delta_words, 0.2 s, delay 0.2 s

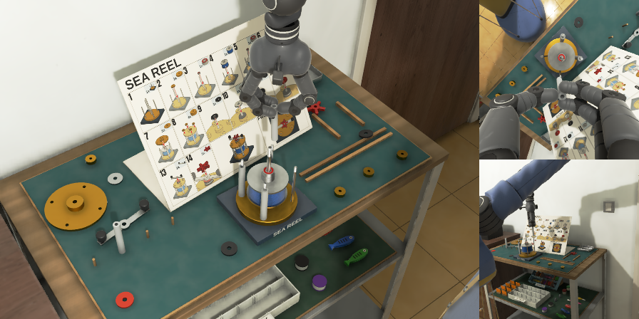R 79 803 907, 0 100 0, -99 0 17, 0, tips 0 -12 158, 15 9 160, -15 9 160. Base. Camera 1039, 1 72 69, 100 -1 0

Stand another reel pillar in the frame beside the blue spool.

R right 1 down 6 near 1 tipaway 0t500502499i500498499m500498499 B500500500
